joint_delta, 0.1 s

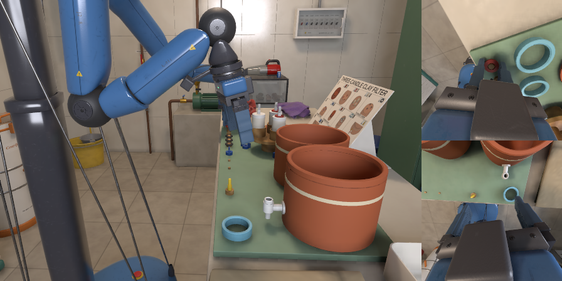R joints 19 -12 139 2 -113 -12, 354 -300 1027, 22 -4 -97, -10 -99 2, 94. L joints 18 30 49 0 -79 23, 576 377 836, 0 0 -100, 65 -76 0, 31. Torso joints 785. Base. Camera 117 -882 1223, 26 91 -33, 96 -28 -1

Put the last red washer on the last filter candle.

L500497514500489500497
